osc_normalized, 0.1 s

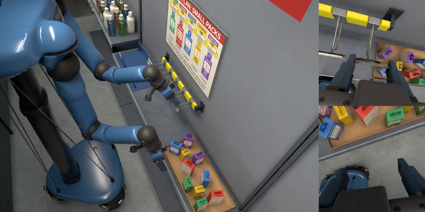R 377 -459 987, 29 -3 -96, -10 -99 0, 94. L 529 -226 1097, 53 -6 -85, 5 -99 10, 59. Base. Camera 141 -951 1988, 26 60 -76, 94 -35 4

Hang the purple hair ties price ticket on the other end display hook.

[0.000, 0.000, 0.000, 0.000, 0.000, 0.000, -1.00, 0.003, 0.004, -0.023, 0.000, 0.000, 0.000, -0.06, 0.000, 0.000, 0.000]
